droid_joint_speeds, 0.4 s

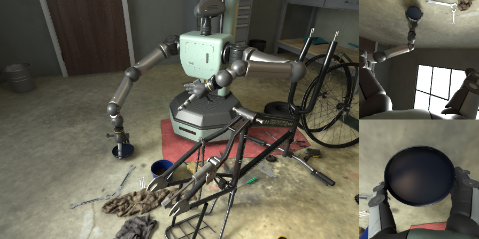R joints 63 28 -91 47 -63 -8 -107, 598 -302 42, 0 0 -100, -82 -57 0, 126, tips 0 -78 143, 23 77 145, 0 79 143, -23 76 145. L joints 89 73 -80 124 -40 19 -4, 514 127 501, 29 -79 -54, 93 37 -5, 126, tips 0 102 125, 23 -101 129, 0 -101 129, -23 -102 129. Torso joints 114. Camera 1340 685 1002, -70 -49 -53, -56 83 -2

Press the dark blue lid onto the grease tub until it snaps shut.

[0.05, 0.07, 0.03, 0.15, -0.08, -0.04, 0.07, 0.01, 0.000, 0.000, 0.000, 0.000, 0.000, 0.000, 0.000, 0.000, 0.000, 0.000, 0.000, 0.000, 0.00, 0.00, 0.00, 0.00, 0.00, 0.00, 0.00, 0.00, 0.000, 0.000, 0.000, 0.000, 0.000, 0.000, 0.000, 0.000, 0.000, 0.000, 0.000, 0.000, 0.000]
